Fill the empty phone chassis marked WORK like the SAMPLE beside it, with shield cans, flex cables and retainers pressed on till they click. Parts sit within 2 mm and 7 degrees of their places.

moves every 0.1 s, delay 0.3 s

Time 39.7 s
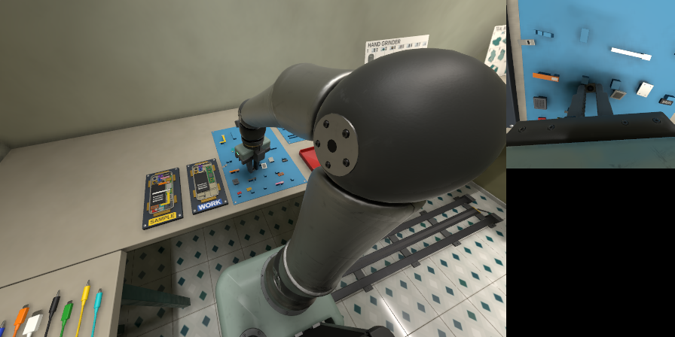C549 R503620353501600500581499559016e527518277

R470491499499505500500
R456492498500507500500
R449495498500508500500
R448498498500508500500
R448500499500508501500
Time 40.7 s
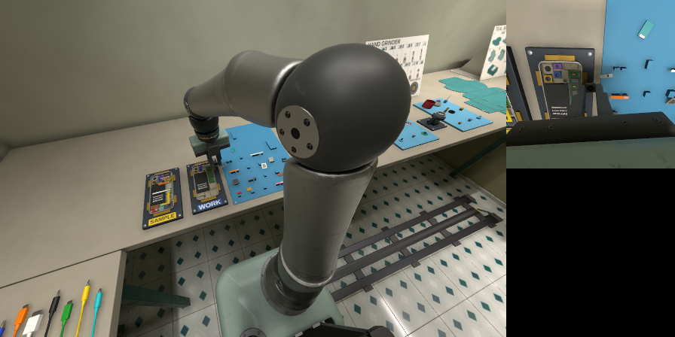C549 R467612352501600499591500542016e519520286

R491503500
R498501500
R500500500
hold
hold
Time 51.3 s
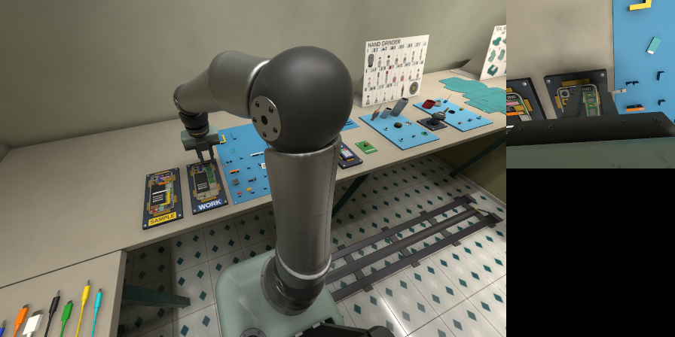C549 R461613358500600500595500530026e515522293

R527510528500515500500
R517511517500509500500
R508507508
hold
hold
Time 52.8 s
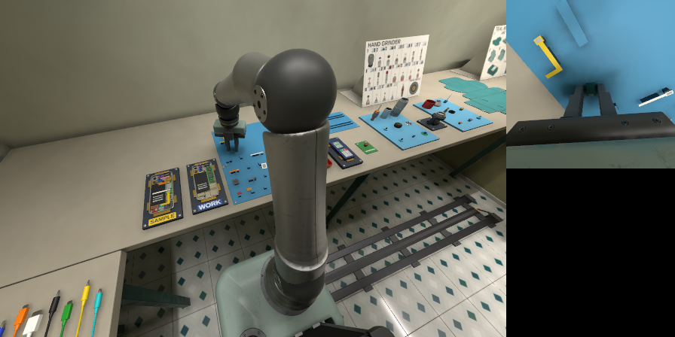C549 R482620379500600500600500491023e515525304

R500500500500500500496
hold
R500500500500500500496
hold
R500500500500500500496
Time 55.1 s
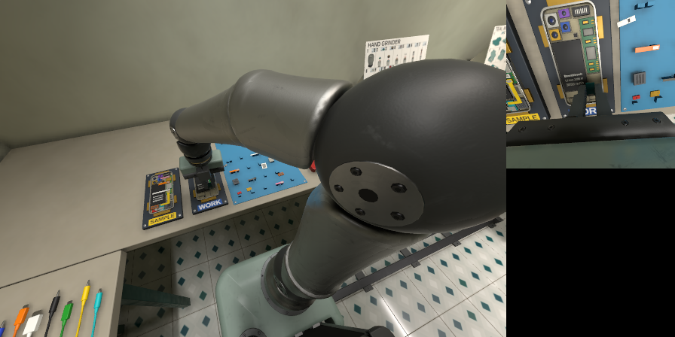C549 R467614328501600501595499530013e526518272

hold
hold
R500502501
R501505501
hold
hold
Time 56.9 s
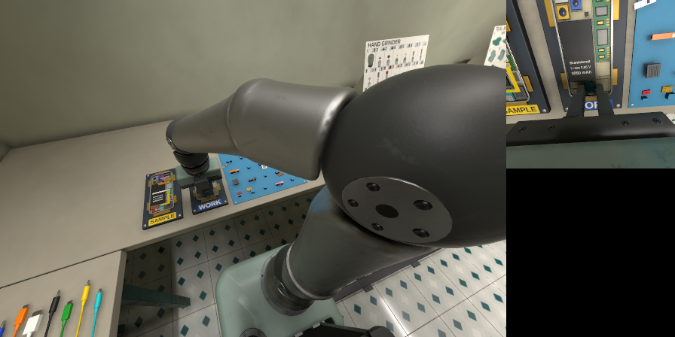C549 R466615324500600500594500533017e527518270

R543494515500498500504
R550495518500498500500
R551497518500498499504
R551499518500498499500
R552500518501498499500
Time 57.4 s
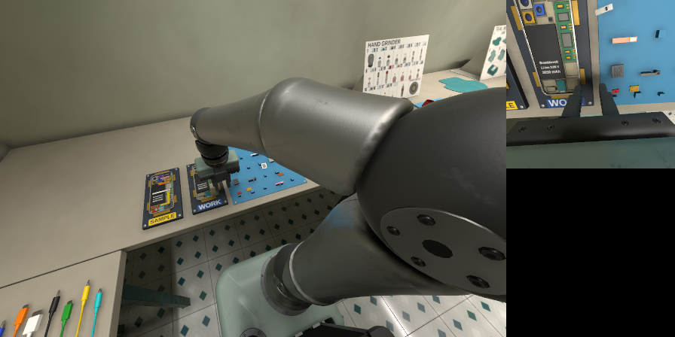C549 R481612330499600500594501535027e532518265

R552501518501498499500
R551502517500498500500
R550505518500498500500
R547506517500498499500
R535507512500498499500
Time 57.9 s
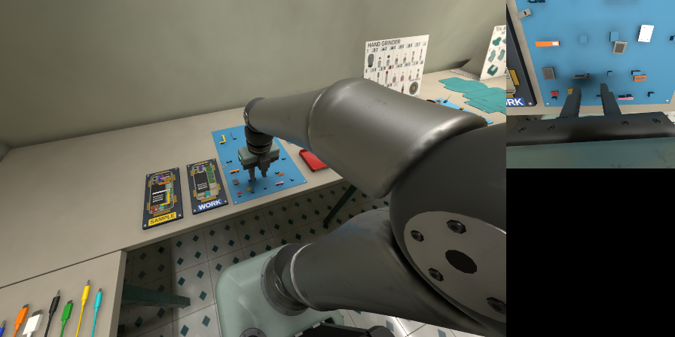C549 R507612339500600500592500538031e535518260

R521507508
R509504504
R503502501
hold
hold
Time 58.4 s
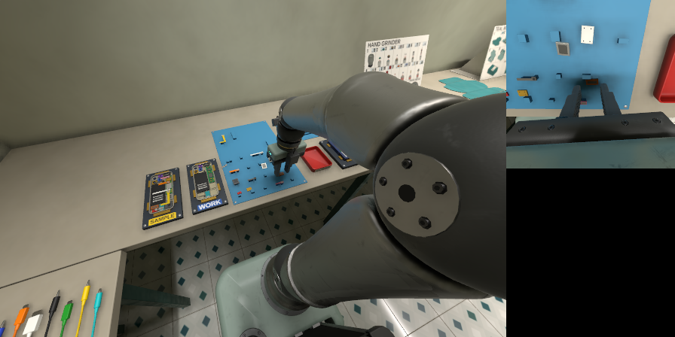C549 R528615346499600500591501542031e534518264

R499506500500501500500
R499512500500502500500
R500511500500502500500
R500506500
R500502500
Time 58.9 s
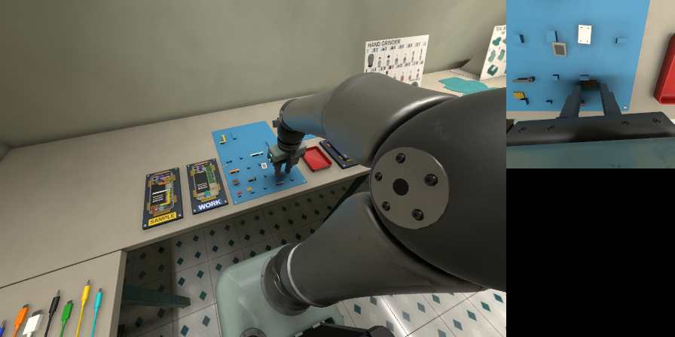C549 R529617346500600500591500541031e534518265

hold
R500500500500500500496
hold
R500500500500500500496
hold
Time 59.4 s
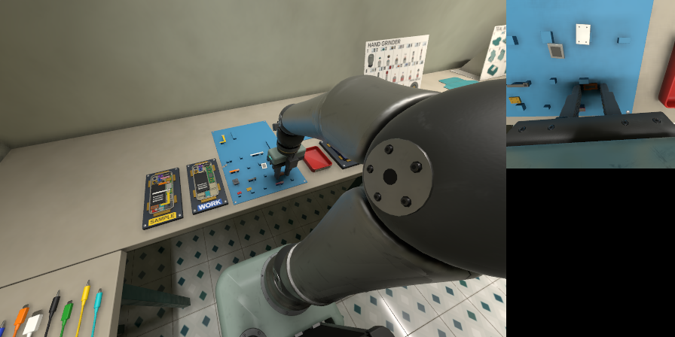C549 R529620346500600500592500539030e534518267

R500500500500500499496
hold
R500500500500500500496
hold
hold
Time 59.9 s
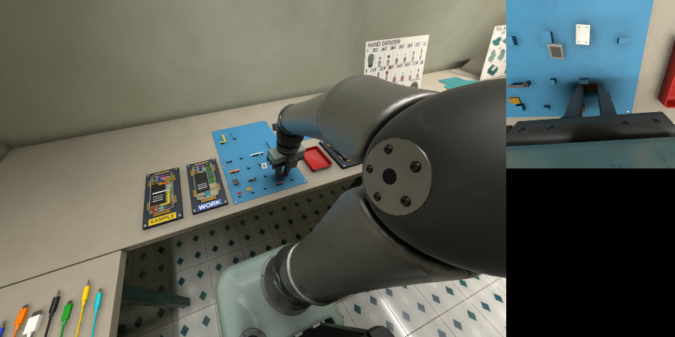C549 R529620346501600500592500539022e534518267

R500492500
R499485500
R493486497
R483490494
R467492489500501500500
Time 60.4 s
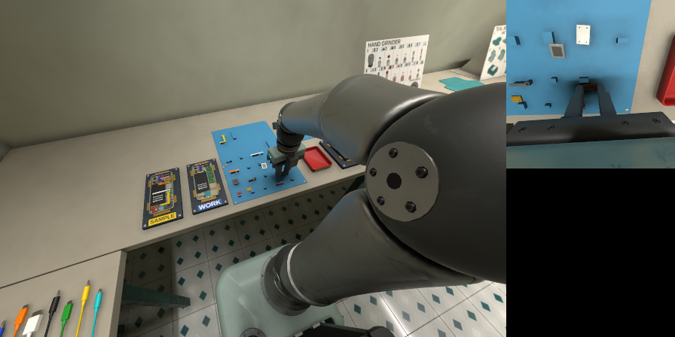C549 R529619346500600500592500539022e534518266

R454493485
R447495482500502500500
R445497481500502501500
R444498480
R444499481500501501500
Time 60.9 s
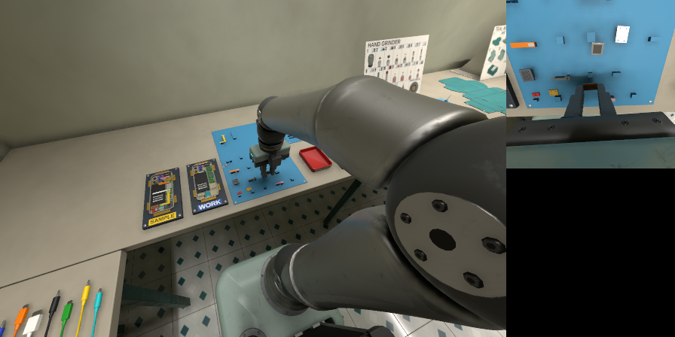C549 R515613342501600500592499538022e535518261

R444501481499502501500
R444503481499502501500
R445505482
R449506483500501501500
R462506487
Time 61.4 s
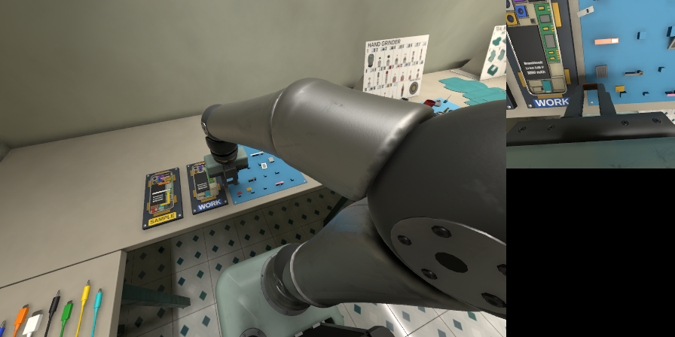C549 R482612330500600500594500535022e533518263

R477505492500501501500
R490503497
hold
hold
R500500501
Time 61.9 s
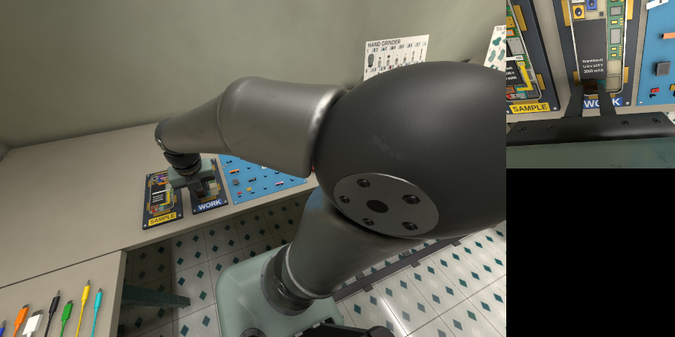C549 R461615323500600500594500533022e526518271

hold
R500502501
R500503500500500499500
R500502500
hold
hold
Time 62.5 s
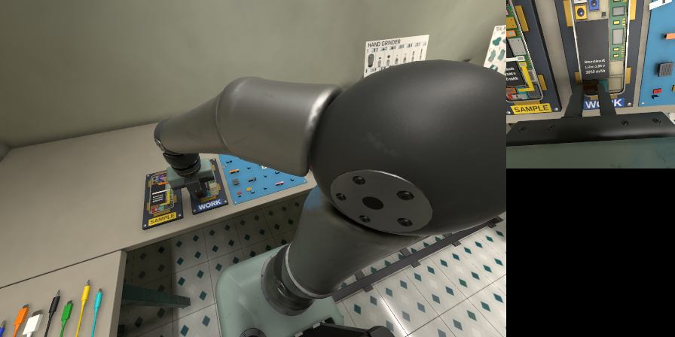C549 R461615323500600500594500533022e525518272

R500500500500500500510
R500500500500500500504
hold
hold
hold
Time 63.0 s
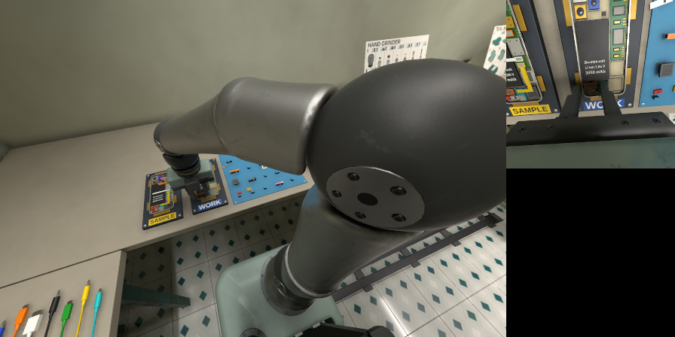C549 R461616323500600500594500533032e525518272

hold
R500497500
R501494501
R508492502500499500500
R516492503500497500497
R531492506500495500500
R544495508500493500500
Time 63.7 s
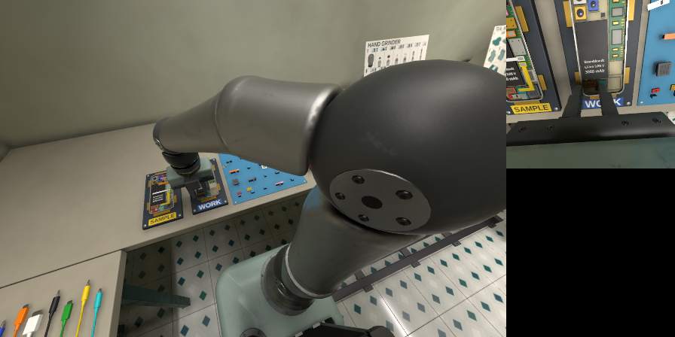C549 R462614323500600500594500533026e525518272

R550500509500492500500
R548505509500492500500
R536510508500494500500
R523511505500496499500
R510508502
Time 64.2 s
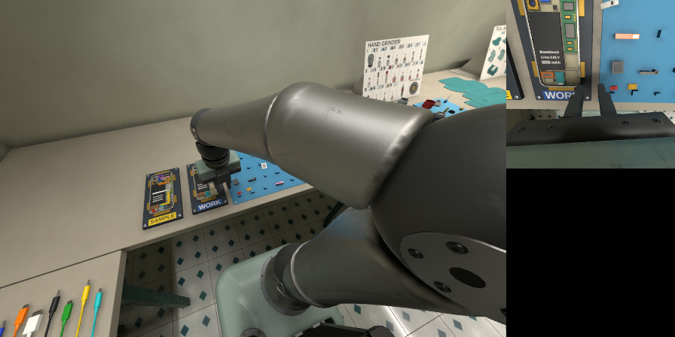C549 R480612327500600500590500543023e533518262

hold
R500500500
hold
R500501500
R500506500
R499511501
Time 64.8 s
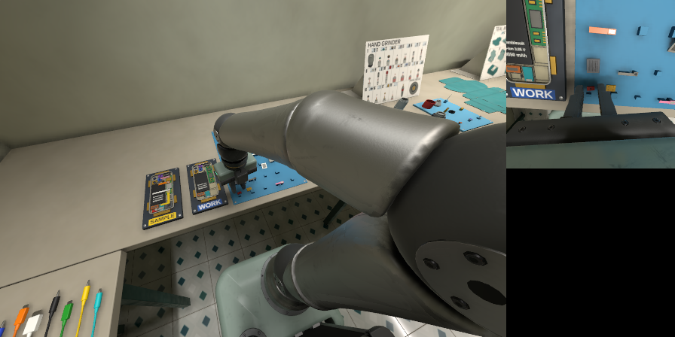C549 R491616329500600500587500549023e535518260

R499510501
R500506500
hold
R500501500
R500500500500501501496
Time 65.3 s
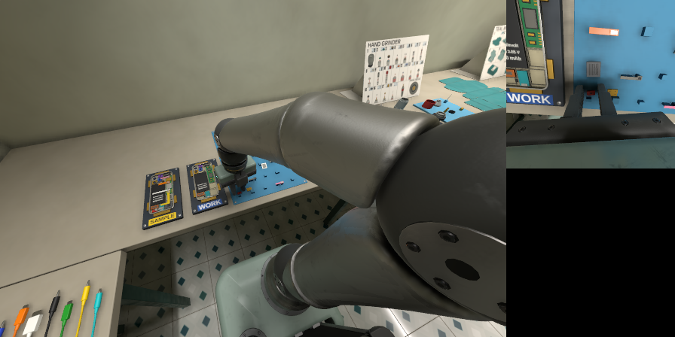C549 R491619329500600500587500549023e534518262

R500500500
R500500500500500500496
hold
R500500500500500500496
hold
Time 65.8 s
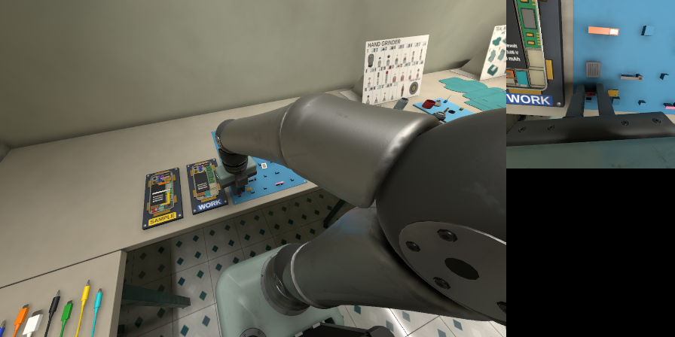C549 R491620329500600500588500548014e534518262

R500500500500500500496
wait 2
R500493500
R499486500
R493484498500501500500
R484486497500502500500
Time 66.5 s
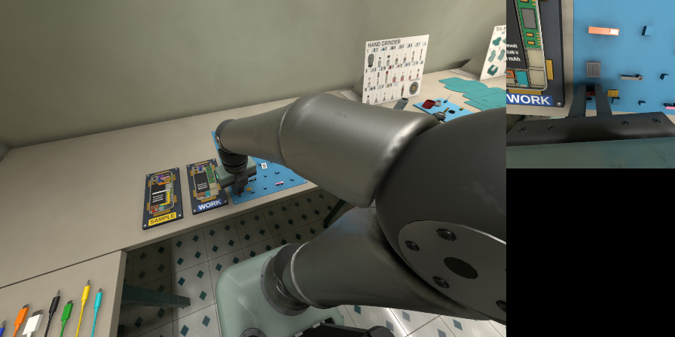C549 R491620329500600500588500548014e534518262

R469489494500505500500
R455493492500507500500
R450499490500508500500
R452504490500508500500
R464507493500506501500
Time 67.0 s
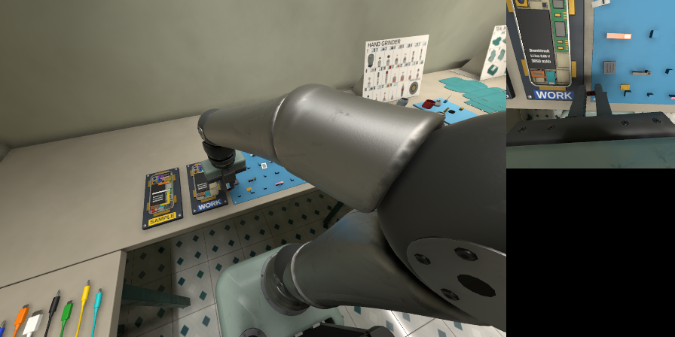C549 R481612327500600500590500543014e534518261

R477508496499503501500
R490505498
R497502500500501500500
hold
hold
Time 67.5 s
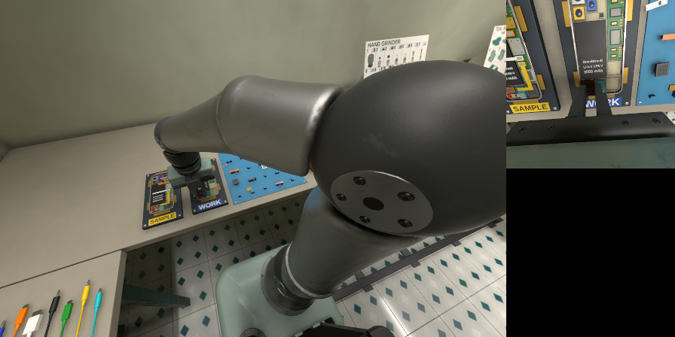C549 R462614323500600500594500534014e525518272

R501501500
R501503500
hold
R500501500
hold
hold
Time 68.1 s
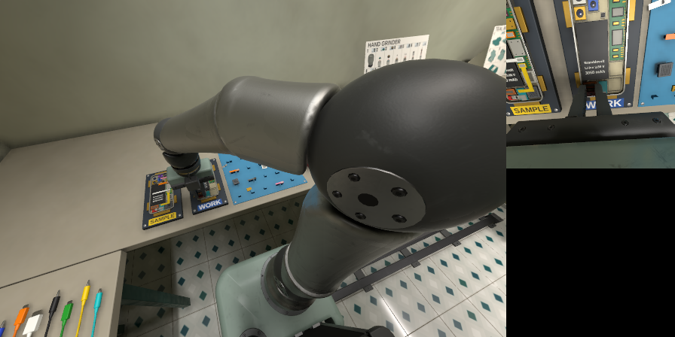C549 R461615323500600500594500533014e525518272

R500500500500500500510
R500500500500500500504
hold
hold
hold
hold
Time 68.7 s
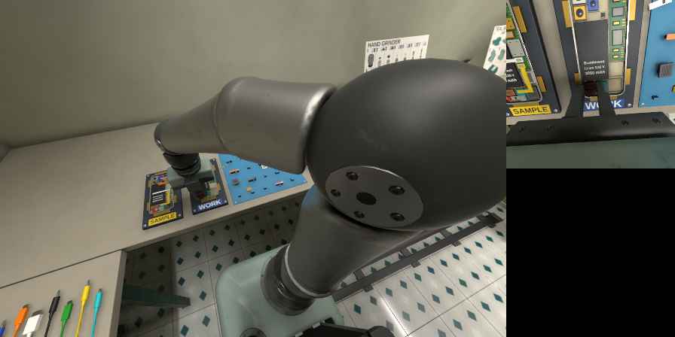C549 R461615323500600500594500533017e525518272

R500497500
R501494500
R507492503500500500503
R515492508500499500509
R528493516500498501500
R540495522500497500503
R545500523500497500500
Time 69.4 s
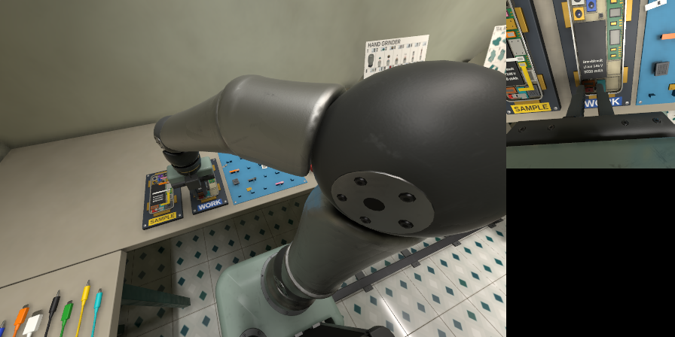C549 R462613324500600500594500533021e526518271

R543505523500497500500
R533510517500497500500
R520512511
R509508505
hold
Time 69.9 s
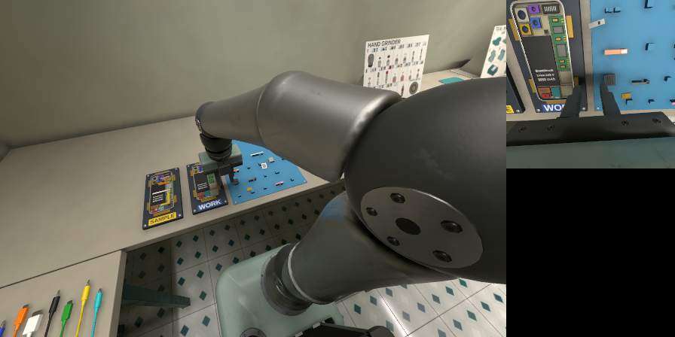C549 R483612335499600500593501538030e530518267

hold
hold
R500500500
hold
R500504501
R499507501500499499500
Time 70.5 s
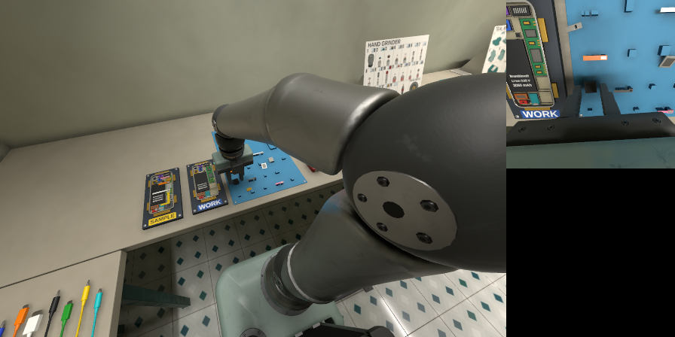C549 R488616338499600500592501539030e530518268

R499506501
R500502500
hold
R500500500500500500496
hold
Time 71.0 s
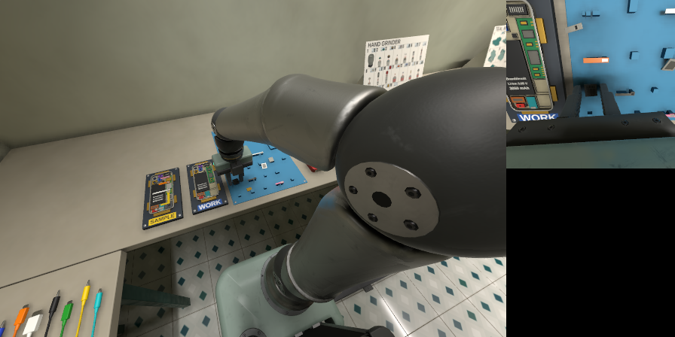C549 R488618338500600500592500540030e529518269

R500500500500500500496
hold
R500500500500500500496
hold
R500500500500500500496
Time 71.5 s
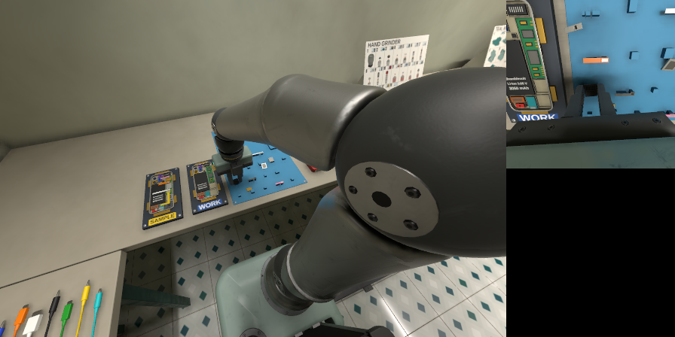C549 R488618338500600500592500540021e529518269

hold
R500500499500500500496
hold
R500500500
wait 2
R500497500
R499493499
R493489496500501500500
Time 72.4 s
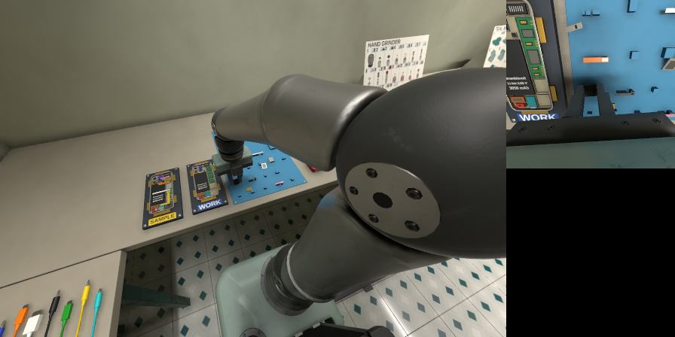C549 R488618338500600500592500540020e529518269

R485487491501502501500
R471491482500503500500
R461497476500504500500
R466504480500504500500
R479507487500503501500
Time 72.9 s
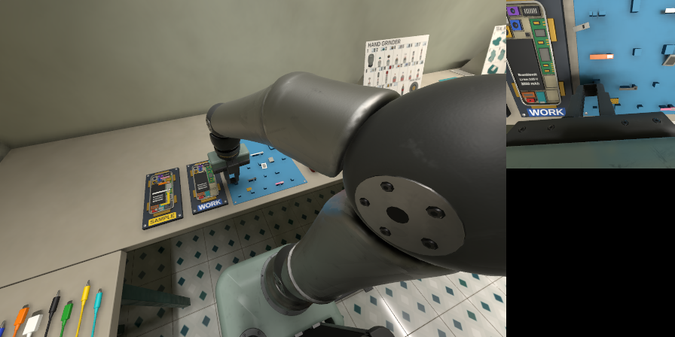C549 R485613336500600500592500538020e531518267

R490506494
hold
hold
hold
R501502500
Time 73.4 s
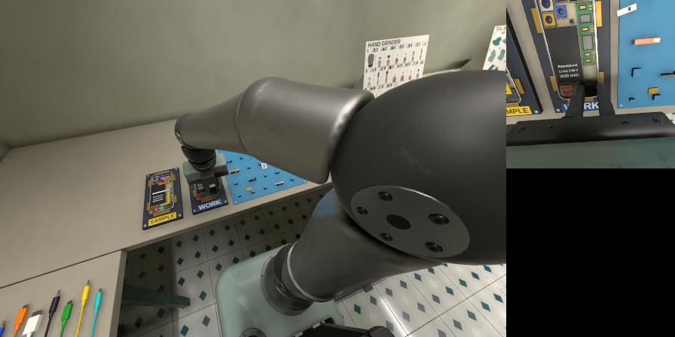C549 R471615327500600500594500533020e528518268

R501504500
hold
hold
hold
R500500500500500500510
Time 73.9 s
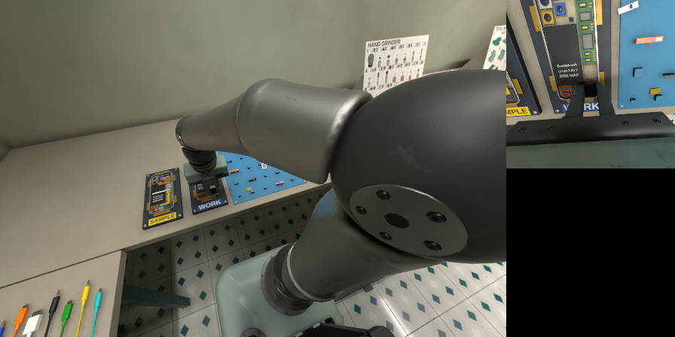C549 R471616327500600500594500533020e528518269

R500500500500500500504
R500500500500500500496
hold
hold
hold
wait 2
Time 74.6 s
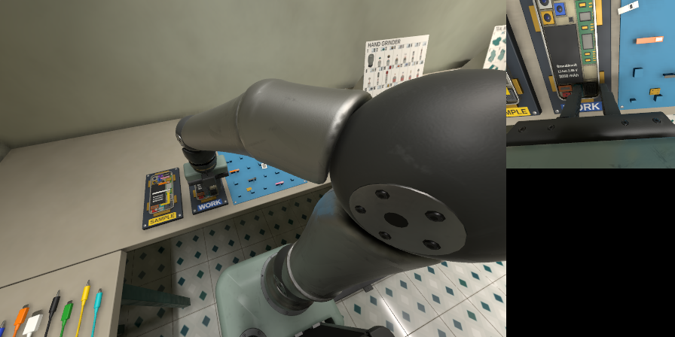C549 R471616327500600500594500533030e528518269

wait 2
R500497500
R501494501500500500497
R505493504501500500500
R512493509503501501500
R525493517506502502503
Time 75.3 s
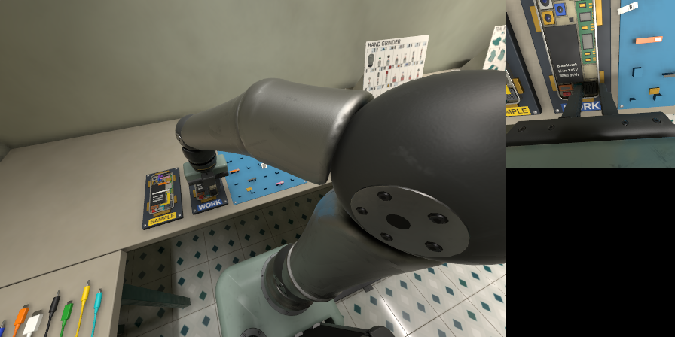C549 R471615327500600500594500533026e528518268

R536494524509502503504
R542496528511502503500
R543497529512503503500
R543499529512503503500
R543501529512503503500
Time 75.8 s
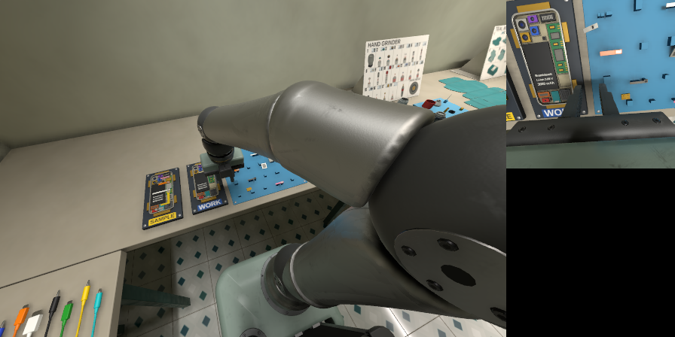C549 R483611336496599511595500531027e533518262

R542504529512503502500
R540506527511502502500
R529507520508502501500
R518508512505502501500
R507505505
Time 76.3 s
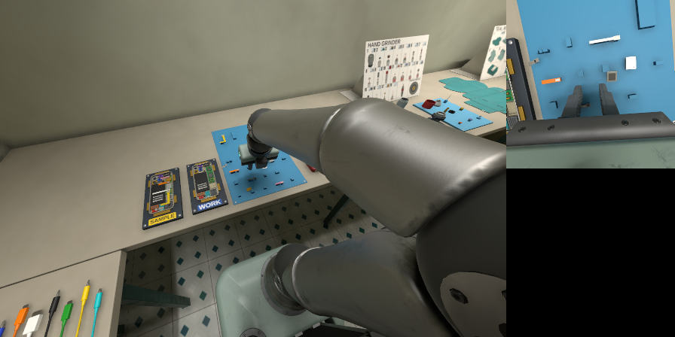C549 R507612352492594533597500526027e537519254

R502501501
R500500500
hold
hold
R499501501499500499500
R499503501498500499500
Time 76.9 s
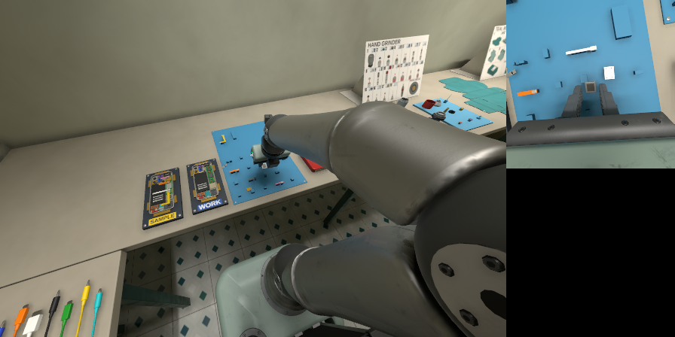C549 R514614356491592539597500524027e537519255

R500507501
R500510500
R500510500
R500506500
R500502500
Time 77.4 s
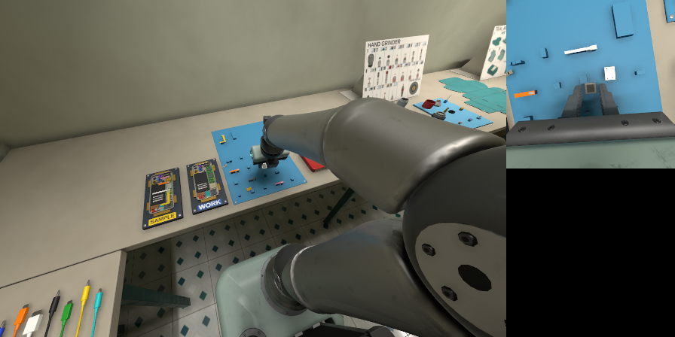C549 R513617357492593537597499524027e536519257

hold
R500500500500500500496
hold
R500500500500500500496
R500500500500500500496
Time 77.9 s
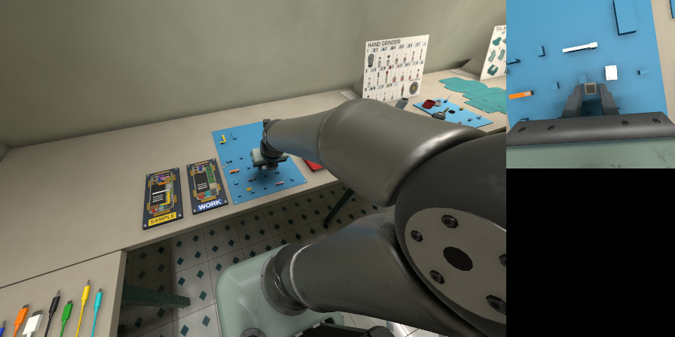C549 R513619357492592537597499524027e536519259

R500500500500500500496
R500500500500500500496
hold
R500500500500500500496
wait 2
R500493500
R499486499500500500505
R494486497498500500500
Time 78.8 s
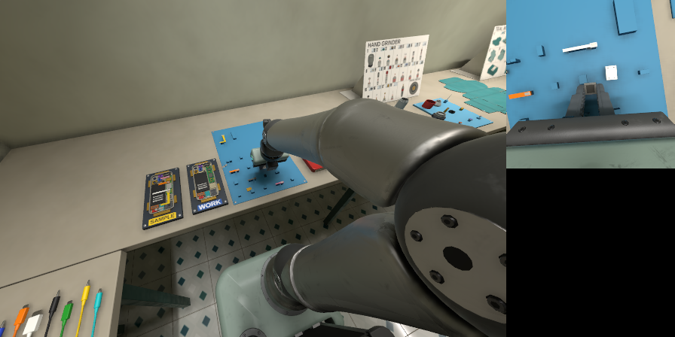C549 R513619357492592537597499524019e536519259

R487490493496499499500
R474492487494498498500
R463493481491498498500
R457496478489497498500
R456498477489497498500
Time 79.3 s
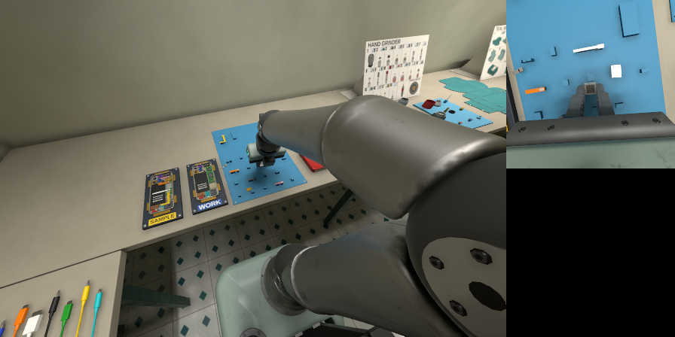C549 R511614355492594534597499525018e536519256

R455500476489497497500
R455502477489497497500
R456504477489497497500
R460506479490497498500
R471507485492498499500
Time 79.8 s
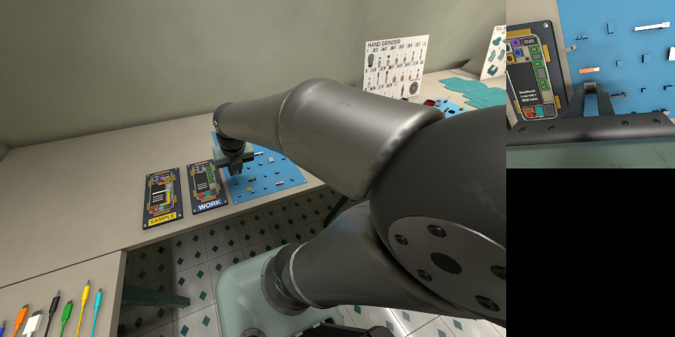C549 R488611343496599516596499529018e533518262

R482506490495499499500
R492504495
hold
hold
hold
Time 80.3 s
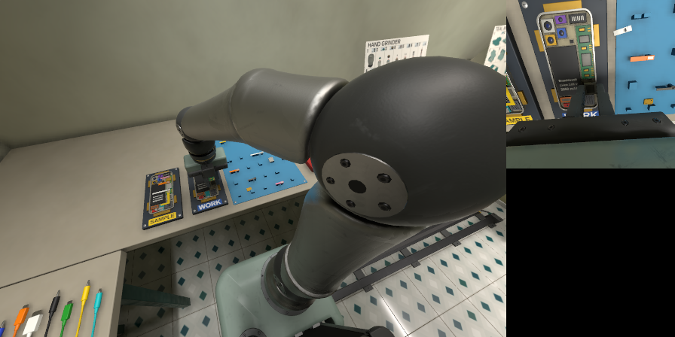C549 R469615333500600500594500533018e526518273

R500502500
R500503500
R500503500
hold
hold
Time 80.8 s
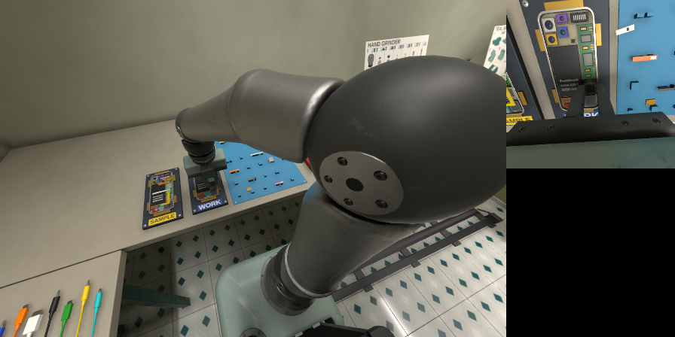C549 R469615333500600500594500533018e525518273

hold
R500500500500500500510
R500500500500500500504
R500500500500500500496
hold
hold
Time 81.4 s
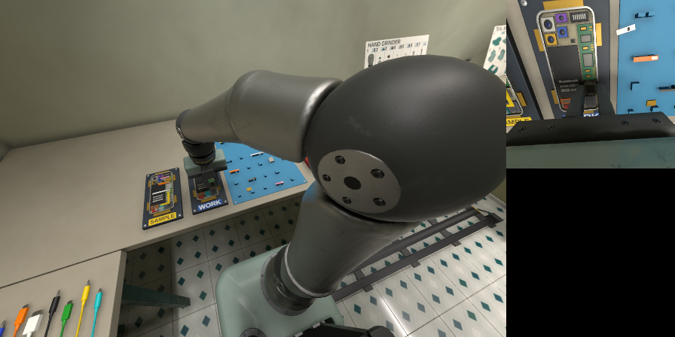C549 R469616333500600500594500533029e525518274

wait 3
R500497500500500500497
R501494501500499500500
R506493504500495500500
R513494508500490500504
R524494515500480500500
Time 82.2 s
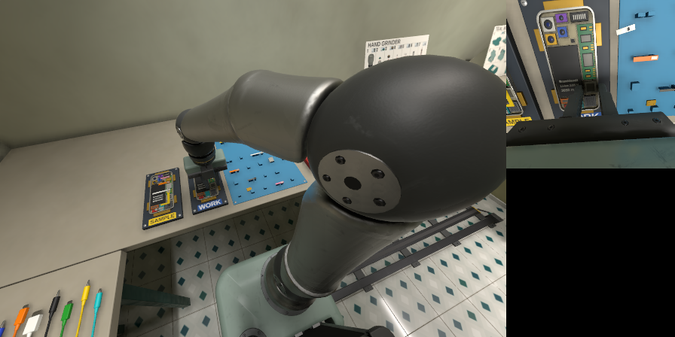C549 R469615333500600500594500533024e525518274

R535494521500471500505
R540495524500467500500
R542497525500465500503
R542499526500464499500
R542500526500464499500
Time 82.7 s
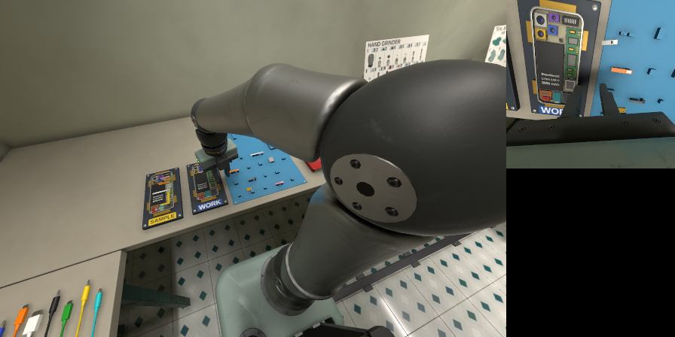C549 R479612339500600500580500559028e528518271

R542502526500464500500
R542503526500465500500
R541505525501465500500
R538508523501467500500
R528509517500476499500
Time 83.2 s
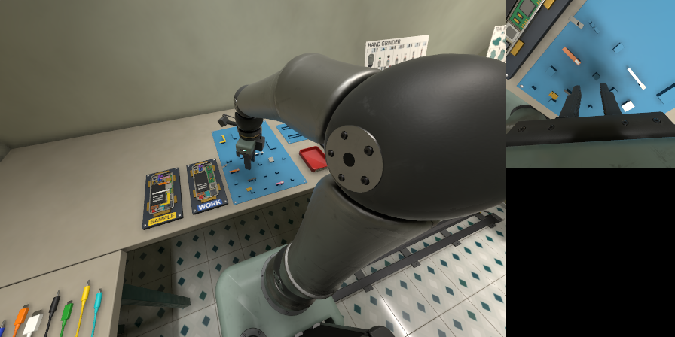C549 R503611354500600499526501597031e529518275

R517508511500485499500
R508505505501493500500
hold
hold
hold
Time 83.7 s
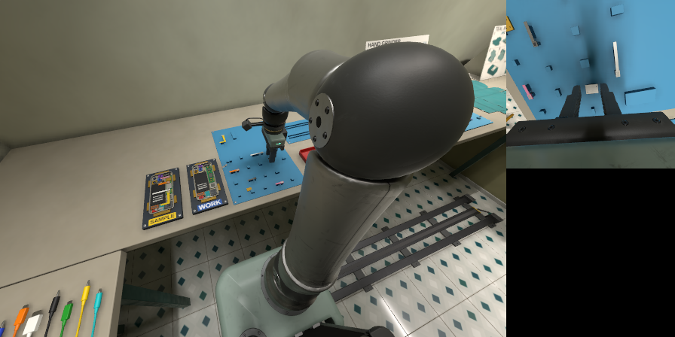C549 R520615364500600499476501597031e528518283

R499504499
R499507499500501500500
R499505500
hold
hold
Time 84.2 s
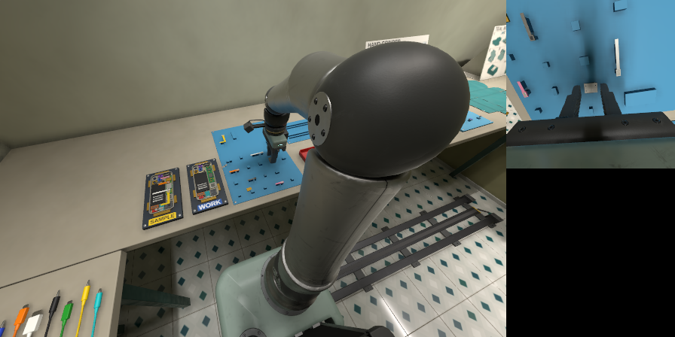C549 R520617364500600500475500597031e528519283

R500500500500500500496
hold
R500500500500500500496
hold
R500500500500500500496
hold
